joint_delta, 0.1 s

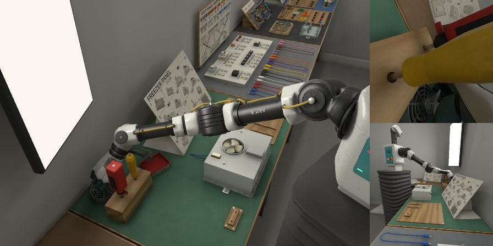R joints 22 53 44 86 -48 -94, 445 -682 35, 28 -36 -89, 84 53 6, 21, tips 15 22 124, 15 72 125, 6 43 74, -10 40 66, -21 39 60. Torso joints 448. Base. Camera 642 77 927, -47 -60 -64, -77 63 -3

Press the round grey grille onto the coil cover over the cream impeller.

R511495484498498487499t500501501i500500500m499500500r501500500l501500500 B500500500
